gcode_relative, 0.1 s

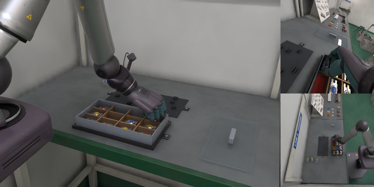R 433 -263 36, 33 -7 -94, -7 -100 5, 13, tips 15 27 124, 16 67 125, 6 43 74, -10 41 64, -21 39 59. Camera -325 -510 501, 84 33 -43, 37 -93 0

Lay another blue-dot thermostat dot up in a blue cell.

G91 G1 X0.0 Y0.0 Z0.0 A0.0 B0.0 C0.0 S18.1
M100 (thumb) -0.1 -1.6 0.6
